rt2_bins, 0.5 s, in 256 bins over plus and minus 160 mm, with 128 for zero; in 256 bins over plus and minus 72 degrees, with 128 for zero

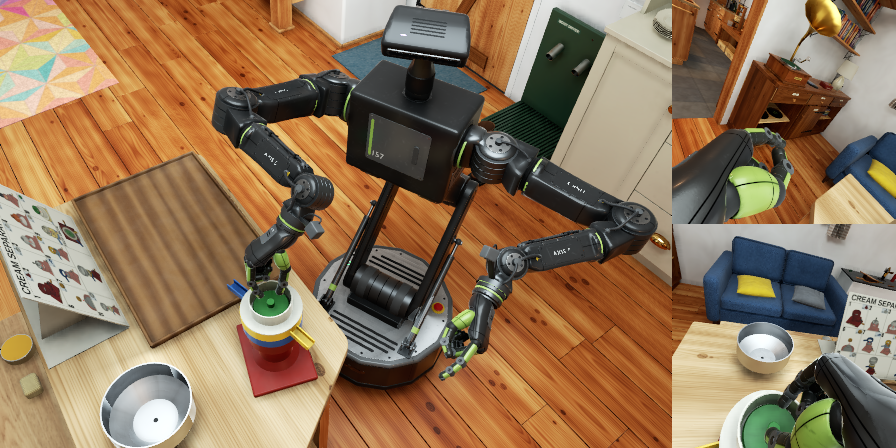R 583 -33 1026, 27 25 -93, 71 -71 1, 11, tips 15 28 124, 15 66 125, 6 43 74, -10 40 66, -22 39 59. L 519 298 1019, 64 -63 -43, -70 -71 0, 0, tips 32 -78 94, 29 -110 121, 6 -40 64, -10 -37 59, -22 -38 54. Base. Camera 1062 372 1965, -57 -31 -76, -52 86 3

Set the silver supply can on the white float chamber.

0 128 128 128 128 128 128 224 128 128 128 128 128 128 128 128 128 128 128 128 128 128 128 128 128 128 128 128 128 255 128 128 128 128 128 128 128 128 128 128 128 128 128 128 128 135 122 144
